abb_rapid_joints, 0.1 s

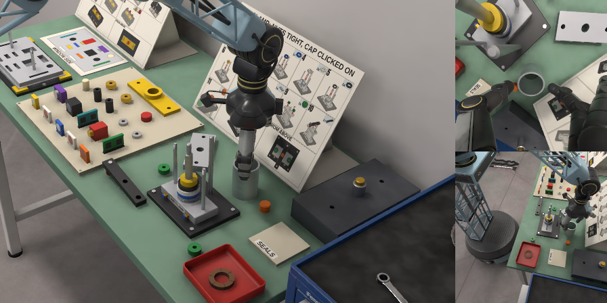R joints 42 51 37 92 -38 50 -36, 755 -221 99, 0 0 -100, 70 71 0, 66, tips 0 -46 176, 30 124 157, 0 44 178, -30 125 157. Torso joints 570. Base. Camera -7 -1116 981, 50 63 -60, 80 -60 4
MoveAbsJ [42.3,51.0,36.9,92.1,-37.5,49.7,-36.1], vmax, fine, tool0;
g_MoveTo 66.1;
Set_thumb [0.0,-45.8,175.7];
Set_index [30.3,124.4,157.3];
Set_middle [0.0,43.6,177.9];
Set_ring [-30.3,124.7,156.9];
Set_torso [570.0];
Set_base [0.0,0.0,0.0];

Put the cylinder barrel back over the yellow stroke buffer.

MoveAbsJ [42.0,52.1,36.3,92.1,-38.3,48.7,-35.7], vmax, fine, tool0;
g_MoveTo 66.9;
Set_thumb [0.0,-46.3,175.7];
Set_index [30.3,124.5,157.6];
Set_middle [0.0,44.0,177.9];
Set_ring [-30.3,124.4,157.3];
Set_base [-0.2,-0.1,0.0];
